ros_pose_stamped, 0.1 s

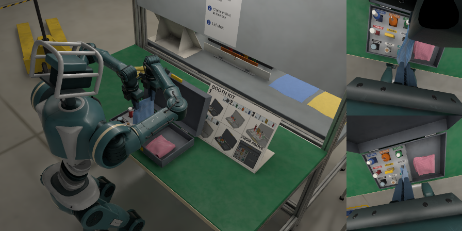R 468 11 1047, -5 1 -100, -5 -100 -1, 3. L 368 17 1045, 14 0 -99, -4 -100 -1, 3. Base. Camera -459 -995 2094, 56 52 -65, 68 -73 1
right_pose: {position: {x: 0.4681, y: 0.0113, z: 1.0467}, orientation: {x: -0.999, y: 0.025, z: 0.023, w: 0.006}}
right_gripper: {position: 0.0033}
left_pose: {position: {x: 0.3678, y: 0.0167, z: 1.0454}, orientation: {x: -0.997, y: 0.019, z: -0.070, w: 0.002}}
left_gripper: {position: 0.0034}
base: {forward: 0.0000, left: 0.0000, turn_left: 0.000}

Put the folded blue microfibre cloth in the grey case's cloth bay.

right_pose: {position: {x: 0.4683, y: 0.0113, z: 1.0466}, orientation: {x: -0.999, y: 0.025, z: 0.022, w: 0.006}}
right_gripper: {position: 0.0041}
left_pose: {position: {x: 0.3675, y: 0.0167, z: 1.0455}, orientation: {x: -0.997, y: 0.019, z: -0.070, w: 0.002}}
left_gripper: {position: 0.0040}
base: {forward: 0.0000, left: -0.0183, turn_left: 0.001}
